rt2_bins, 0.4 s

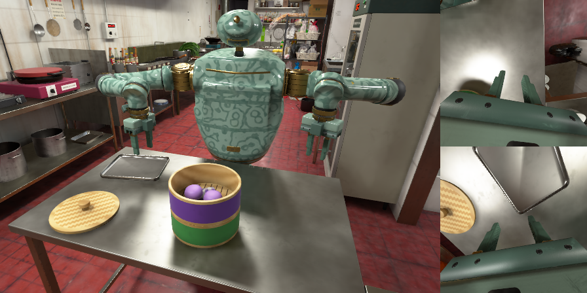R 385 -301 144, 0 0 -100, -96 26 0, 60. L 385 300 187, -1 -1 -100, 49 87 -1, 36. Base. Camera 1185 146 554, -89 -18 -42, -20 98 1

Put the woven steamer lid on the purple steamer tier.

0 128 128 128 128 128 128 117 128 128 128 128 128 128 172 130 129 146
